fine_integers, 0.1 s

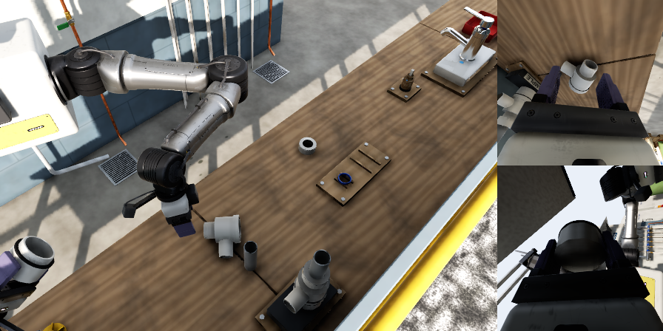R 538 39 287, -23 85 47, -35 38 -86, 67. L 489 326 137, 19 7 -98, -96 23 -17, 62. Base. Camera 934 282 901, -55 26 -80, 43 90 0
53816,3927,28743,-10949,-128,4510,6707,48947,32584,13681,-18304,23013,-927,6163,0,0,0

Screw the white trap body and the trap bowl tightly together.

53811,3929,28837,-10840,-557,3725,5750,48635,35357,10993,-15671,22359,2559,6163,2,-3,2
